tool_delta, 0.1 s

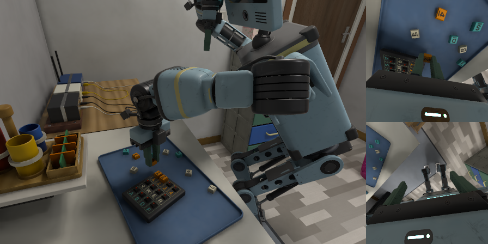R 99 142 891, 0 100 0, 14 0 99, 110. L -82 417 519, 0 100 -1, 65 1 76, 19. Base. Camera 467, 1 48 88, 100 -2 0

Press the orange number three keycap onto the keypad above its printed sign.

R500500500 L491497486500500467494 B500500500
